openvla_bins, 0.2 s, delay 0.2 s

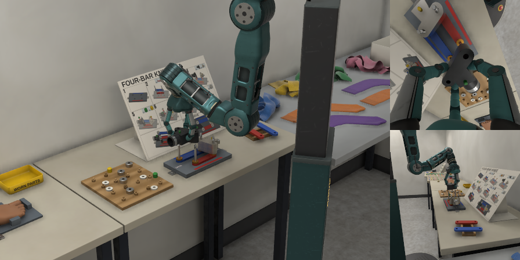R -43 11 2149, 1 91 42, -38 39 -84, 37, tips 0 -23 151, 29 16 152, -21 12 152. Base. Camera 1052, -1 -91 -42

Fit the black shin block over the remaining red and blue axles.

128 130 129 128 128 128 39 128 127 128 129 128 128 128 128 128 128 128 128
